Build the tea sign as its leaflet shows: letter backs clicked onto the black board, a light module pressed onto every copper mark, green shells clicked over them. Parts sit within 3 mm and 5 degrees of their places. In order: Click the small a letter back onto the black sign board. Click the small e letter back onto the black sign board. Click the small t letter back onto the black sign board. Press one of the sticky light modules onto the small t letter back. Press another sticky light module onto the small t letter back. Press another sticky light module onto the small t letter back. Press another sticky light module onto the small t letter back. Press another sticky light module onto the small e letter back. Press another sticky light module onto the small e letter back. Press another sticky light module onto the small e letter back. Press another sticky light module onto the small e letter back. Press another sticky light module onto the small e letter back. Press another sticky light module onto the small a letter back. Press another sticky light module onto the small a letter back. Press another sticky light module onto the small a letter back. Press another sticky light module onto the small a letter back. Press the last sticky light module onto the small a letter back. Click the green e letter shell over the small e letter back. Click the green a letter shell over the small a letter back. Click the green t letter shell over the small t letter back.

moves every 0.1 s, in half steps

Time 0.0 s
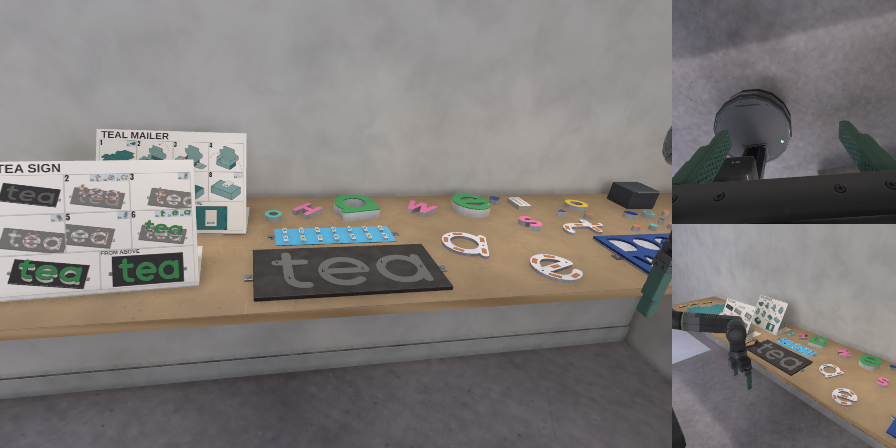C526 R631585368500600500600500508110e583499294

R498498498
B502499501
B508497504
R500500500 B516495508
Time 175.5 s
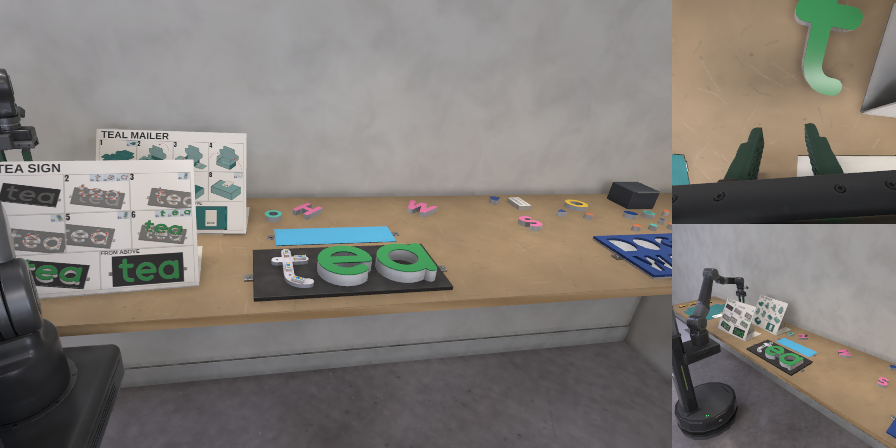C526 R301608510500600500595500531042e339518429

R522570579500522502500
R520568579500520502500
R520568579502520500500
R519560569502518500500
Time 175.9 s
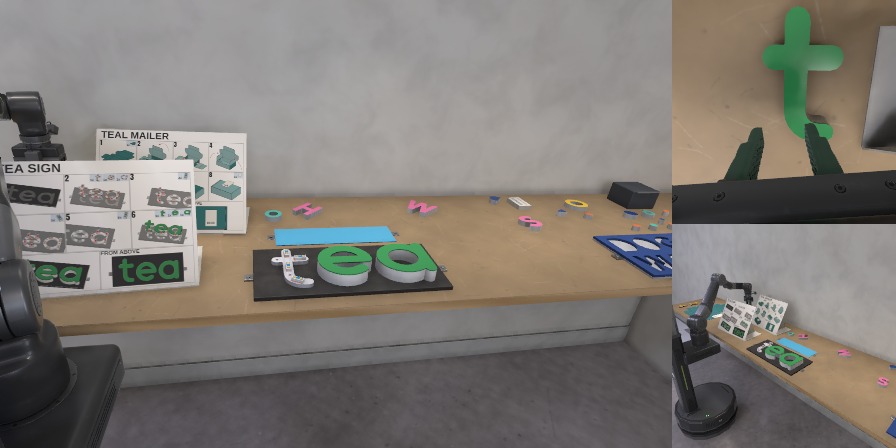C526 R305622526500600499598500518042e336531445

R516550557502516500500
R513536543502512500500
R508524527500508500500
R505512514
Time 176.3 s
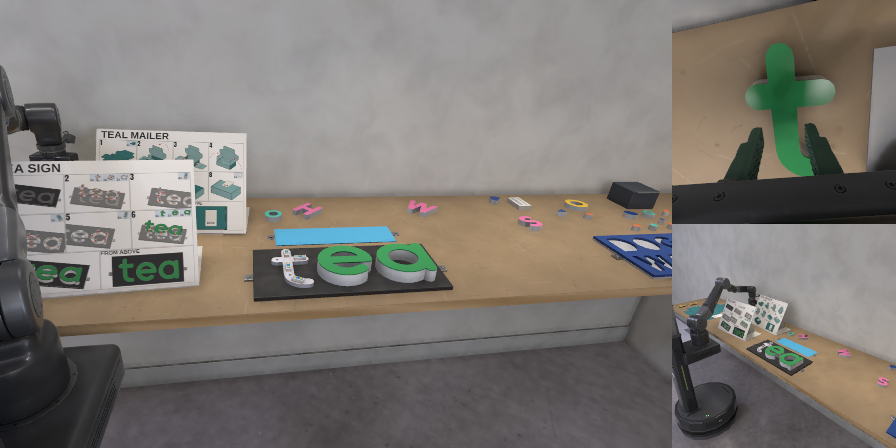C526 R307630536500600500600500509042e336541453

hold
hold
hold
R502512498
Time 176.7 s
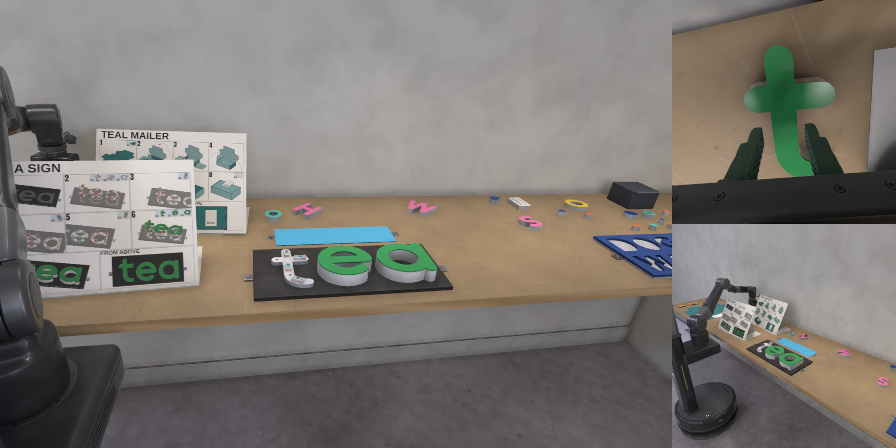C526 R307631536500600500600500508042e335541454

R502526500
R502536500
R502536498
R502534498
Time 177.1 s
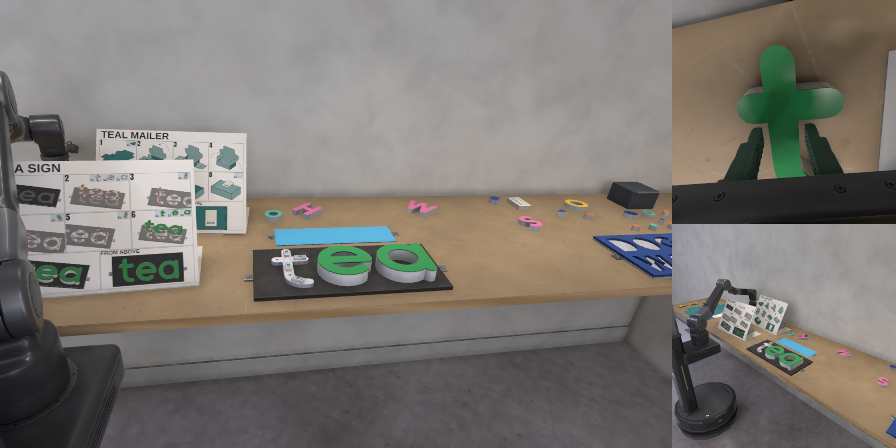C526 R308639536500600499600500508042e335544455

R500528498502500500460
R500518498
R502508498
hold
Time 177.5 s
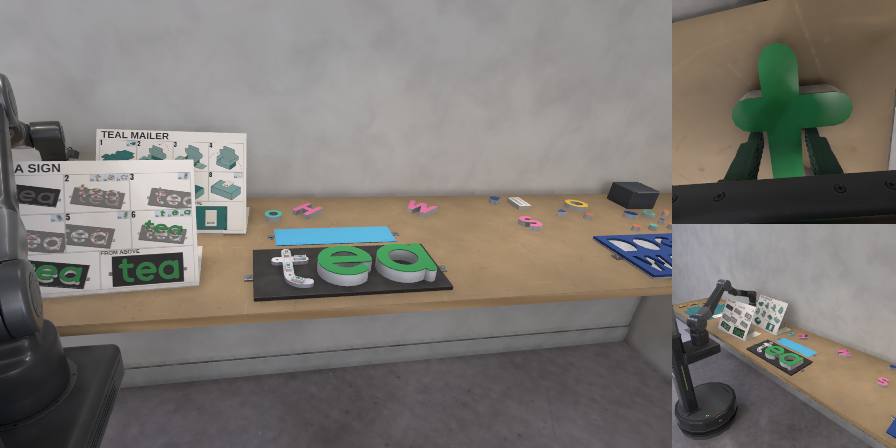C526 R307643536500600500600500508042e334546456

hold
hold
hold
hold
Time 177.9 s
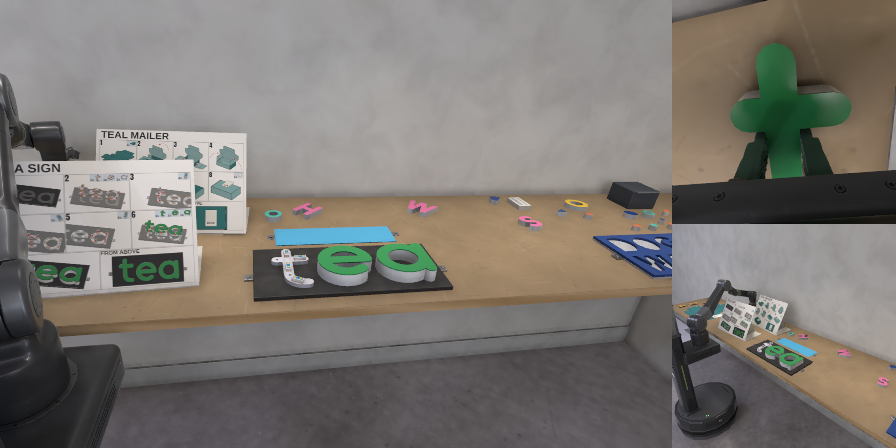C526 R307643536500600500600500508029e334546456

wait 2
R502486498
R502470498
R501440492
R503412486
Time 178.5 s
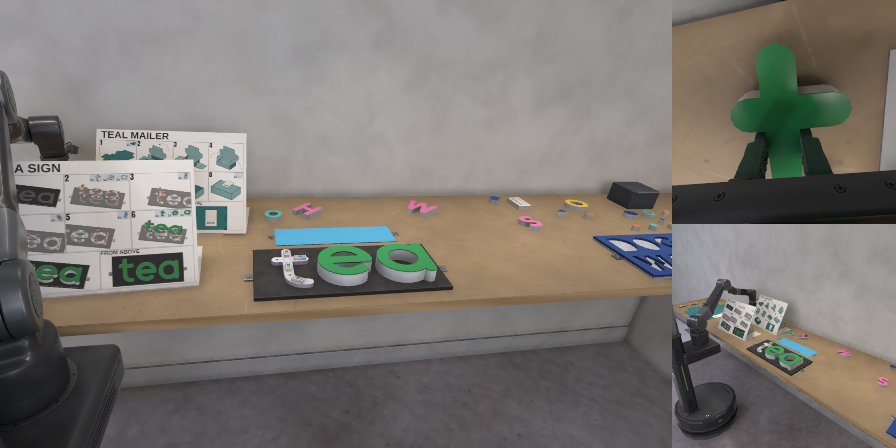C526 R307637536500600500600500508029e335543454

R504392478
R508384469
R511378459
R513374451498498500500
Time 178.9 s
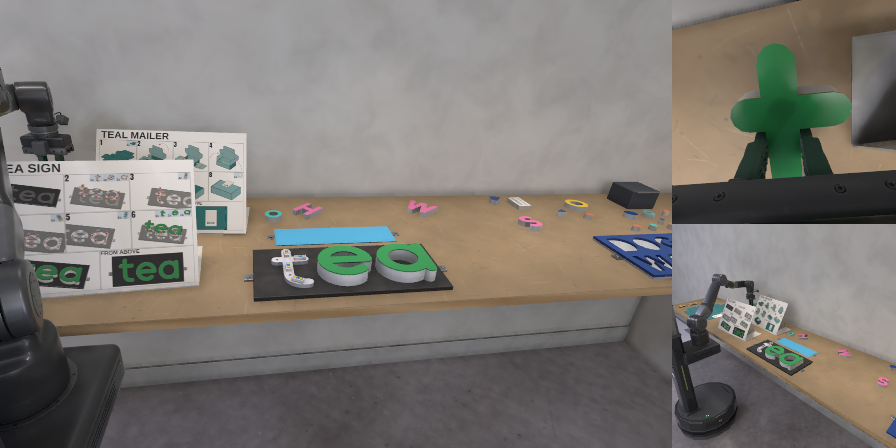C526 R309612530500600501600500508029e339530445

R514374449
R514376449
R520378448500498500500
R530380448
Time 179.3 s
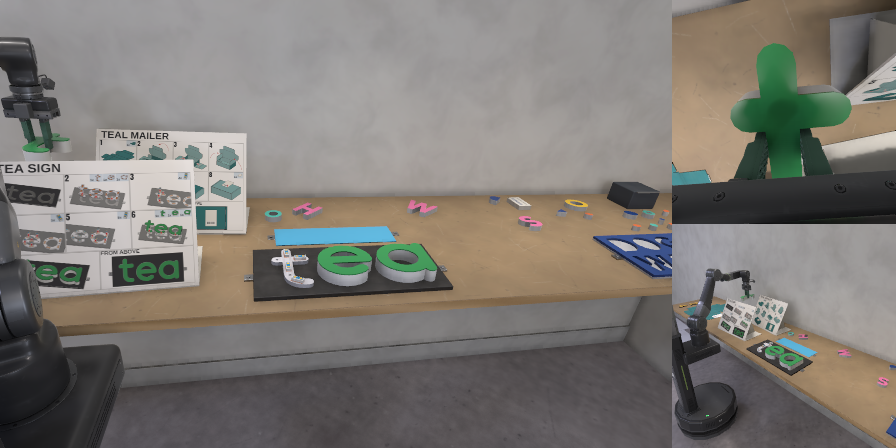C526 R311589520500600500600500509029e345518432

R552392446
R576410446500498500500
R603438451
R619462457
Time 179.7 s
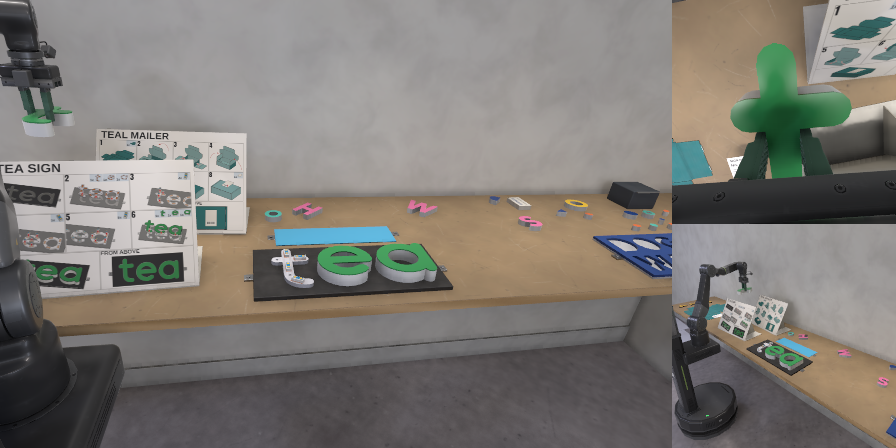C526 R327567508499600501599500511029e356507419

R628482463498498500500
R630494465
R632500466500498498500
R632498466
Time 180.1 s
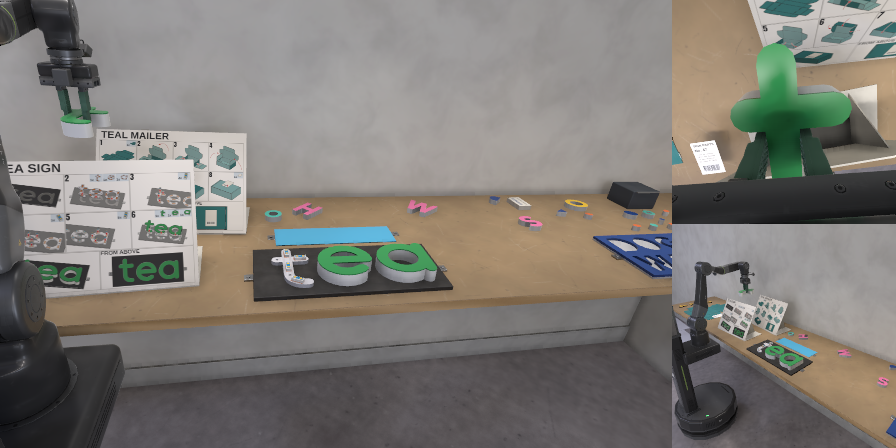C526 R355565500499600500599501512029e368501409

R632498466500498498500
R630500467
R630500469
R632500468500498500500
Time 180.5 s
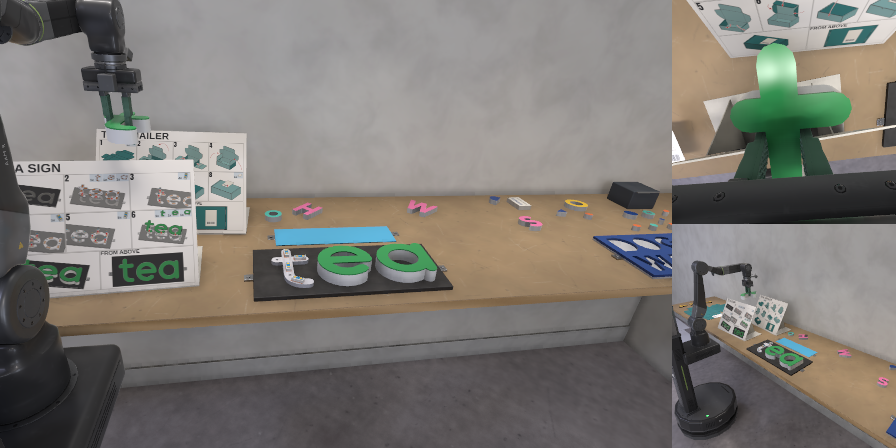C526 R380565494499600500599501513029e376499401

R632500466
R630500467500498498500
R630500469
R632500468500498498500
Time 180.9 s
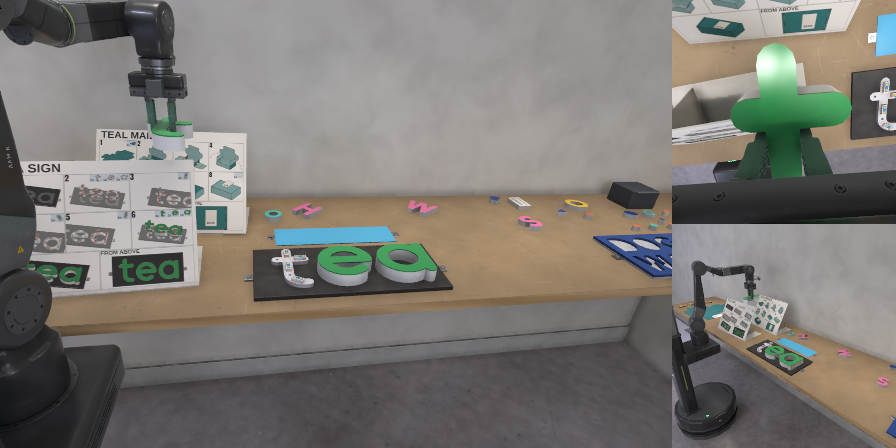C526 R411565486499600500599501515029e382498399

R632504468
R630510471
R629522475500498498500
R625534479
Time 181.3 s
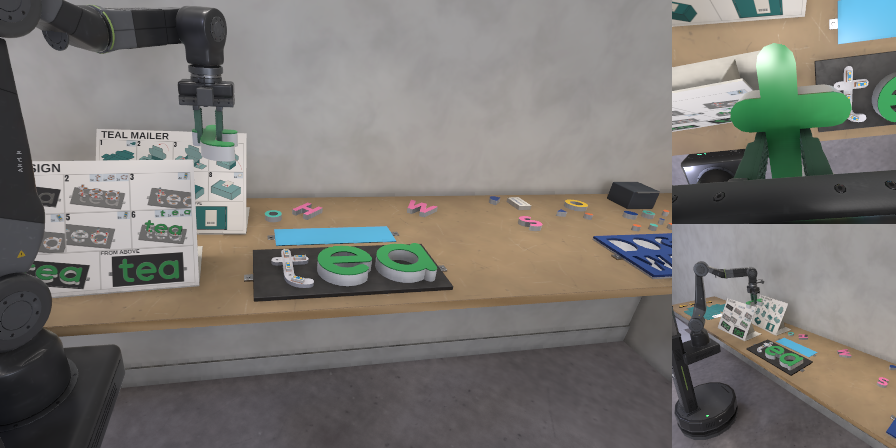C526 R439567480499600500599501516029e389500402

R619552485
R610568492500498498500
R598586499
R586598504
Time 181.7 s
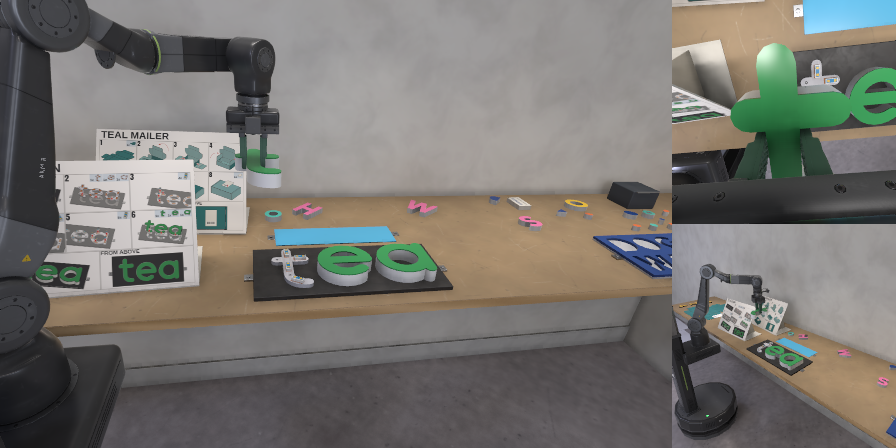C526 R463581477499600500598501517029e401504411

R573606509
R563612514500498498500
R557616516
R555616516
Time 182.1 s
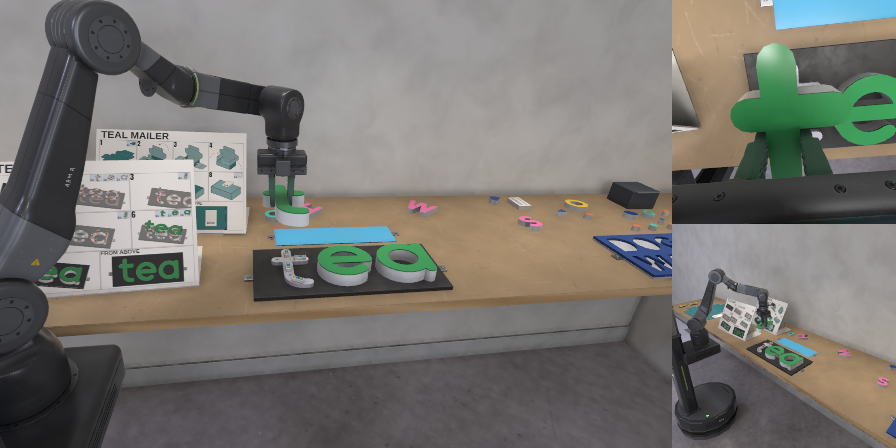C526 R478605480499600499598501518029e413513423

R551606514
R543592513502498500500
R531568510
R520544505
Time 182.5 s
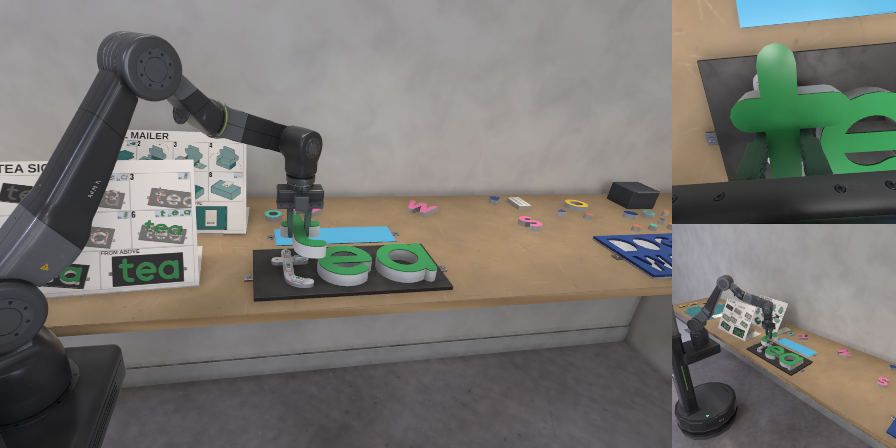C526 R487625483499600500598501519029e424522431

R508520501
hold
hold
hold
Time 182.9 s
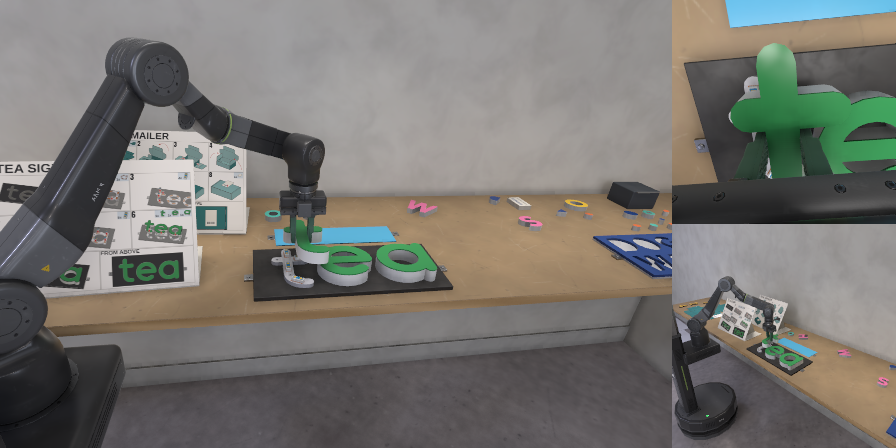C526 R488628483499600500598501519029e425524433

hold
R500498498
R498498498
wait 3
R483500483
R469504466
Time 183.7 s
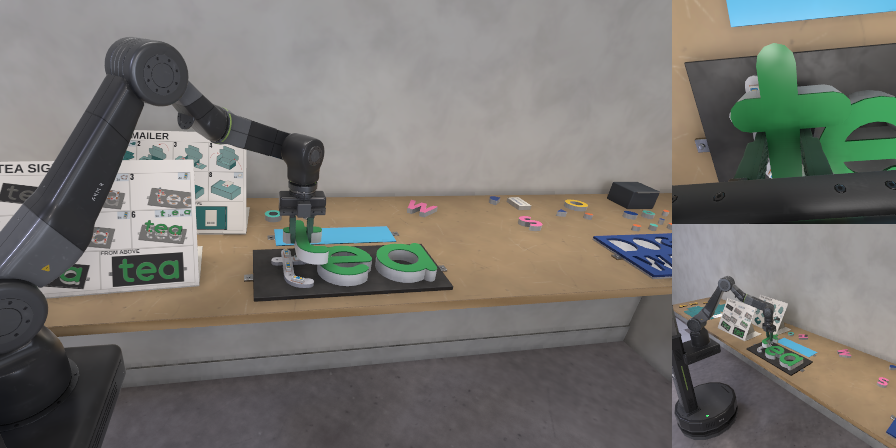C526 R487628482499600500598501519029e425523432

R463504459
R467508460
R480516475
R493526490
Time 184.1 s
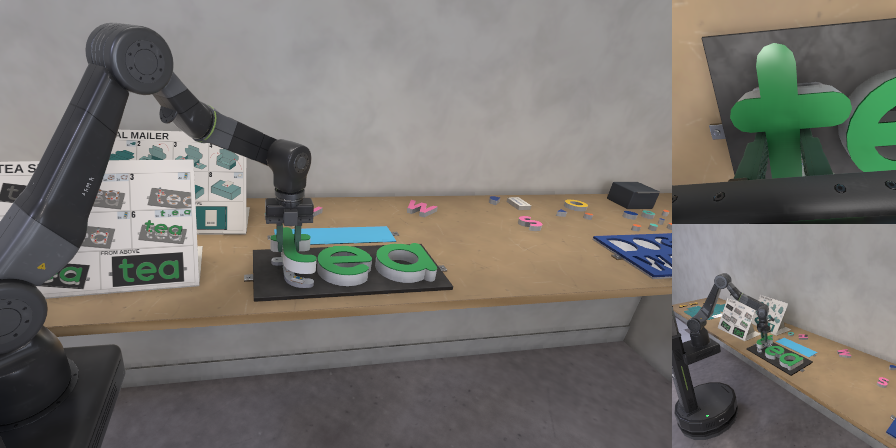C526 R481630475500600500598500519029e421519428

R498530498
R498526500
R498522498
R498520498
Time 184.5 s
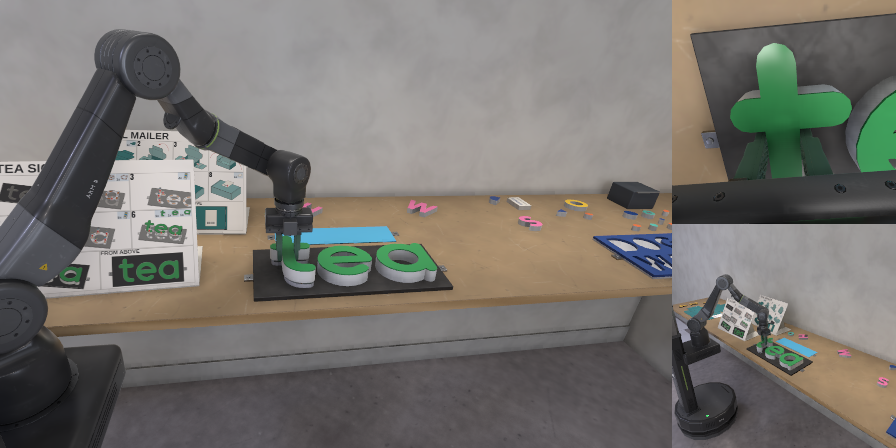C526 R481637475499600500598501519029e423521430

R500516498
R498512498
R498508498
hold
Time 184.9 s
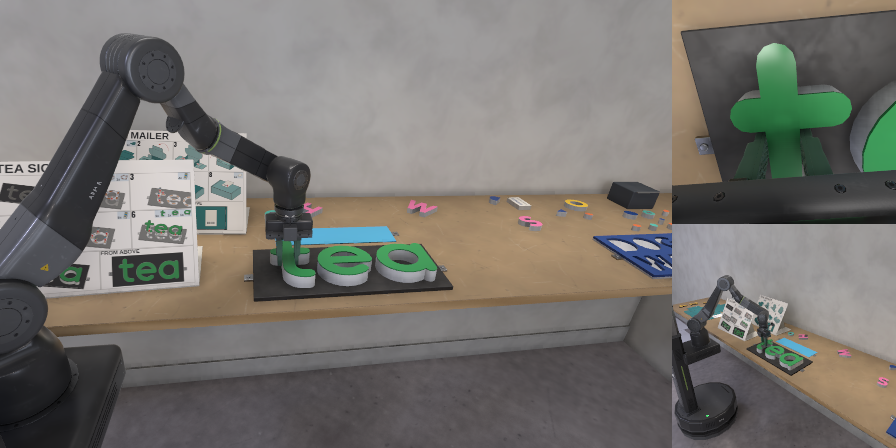C526 R481640475500600500598500519029e424522431

hold
R498506498500500500500
R498512498
R498518498
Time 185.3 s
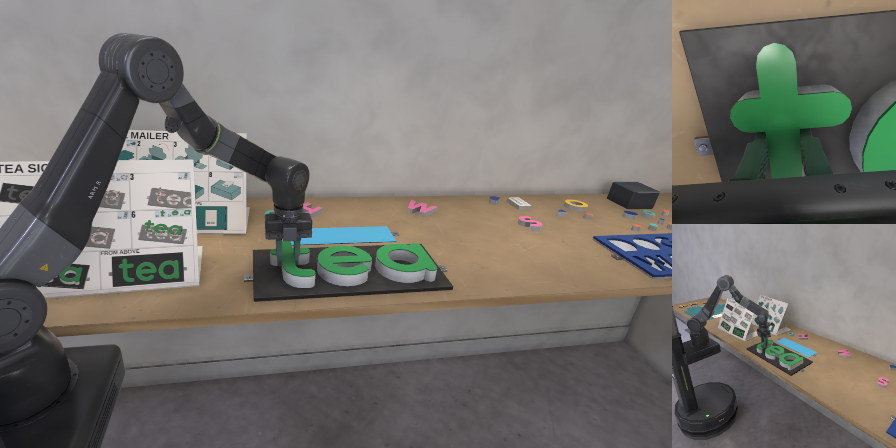C526 R481640475501600500598499519029e424522432

R498524498
R498530500
R498534500
R498536500
